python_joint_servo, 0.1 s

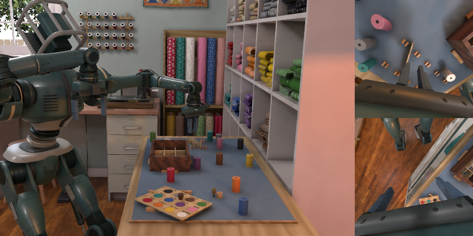R joints 114 24 -86 108 -65 96 -93, 350 -39 267, 0 0 -100, 0 100 0, 110. L joints 81 95 -84 94 -89 87 -18, 343 564 95, 0 -1 -100, -29 -96 1, 20. Torso joints 320. Base. Camera 1464 -849 560, -64 74 -22, 75 66 1
right.servo_j([1.991, 0.413, -1.495, 1.891, -1.127, 1.673, -1.625])
right.gripper.move(0.110)
left.servo_j([1.414, 1.655, -1.466, 1.633, -1.551, 1.518, -0.312])
left.gripper.move(0.020)
torso.move(0.320)
base.move(0.000, 0.000, 0.000)

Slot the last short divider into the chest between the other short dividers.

left.servo_j([1.395, 1.678, -1.474, 1.590, -1.552, 1.488, -0.462])
